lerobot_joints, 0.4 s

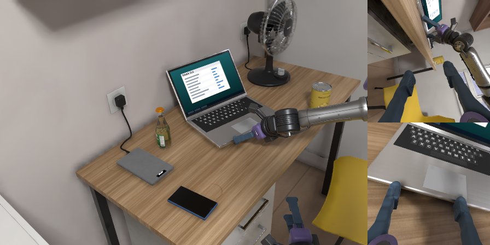R joints 93 67 -111 94 -139 40 67, 633 -465 22, 75 -15 -64, -19 -98 1, 100. L joints 55 -7 -109 96 -41 -62 9, 349 -259 7, 65 -76 1, -1 0 100, 55. Torso joints 15. Camera 80 354 743, 61 -56 -56, -71 -69 -8
{"right_j1.pos": 93.1, "right_j2.pos": 66.8, "right_j3.pos": -110.7, "right_j4.pos": 94.4, "right_j5.pos": -138.7, "right_j6.pos": 40.1, "right_j7.pos": 67.5, "right_grip.pos": 100, "left_j1.pos": 55.5, "left_j2.pos": -7.2, "left_j3.pos": -108.9, "left_j4.pos": 95.6, "left_j5.pos": -40.6, "left_j6.pos": -61.8, "left_j7.pos": 9.4, "left_grip.pos": 55, "t1.pos": 14.6}

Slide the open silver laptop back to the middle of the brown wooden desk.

{"right_j1.pos": 93.2, "right_j2.pos": 68.1, "right_j3.pos": -110.7, "right_j4.pos": 95.3, "right_j5.pos": -138.0, "right_j6.pos": 39.2, "right_j7.pos": 66.6, "right_grip.pos": 100, "left_j1.pos": 55.5, "left_j2.pos": -7.2, "left_j3.pos": -108.9, "left_j4.pos": 95.5, "left_j5.pos": -40.7, "left_j6.pos": -61.8, "left_j7.pos": 9.5, "left_grip.pos": 95, "t1.pos": 14.3}
